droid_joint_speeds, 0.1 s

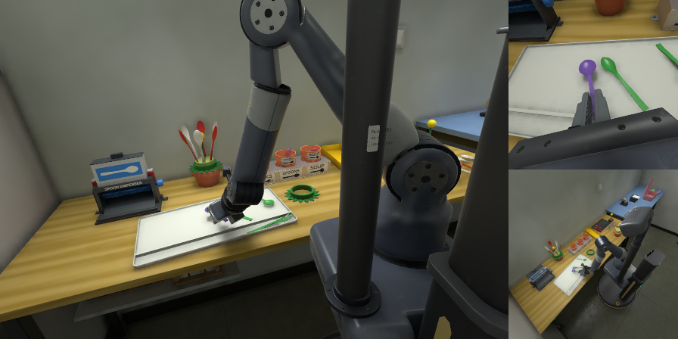R joints -75 47 113 -119 36 153, 285 408 50, 63 39 -67, 56 -82 5, 9. Torso joints 468. Base. Camera -375 298 468, 92 0 -39, -4 -99 -9

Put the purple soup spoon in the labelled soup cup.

[0.26, -0.44, 0.13, 1.09, 0.02, -1.48, 0.93, 0.000, 0.000, 0.000, 0.00]
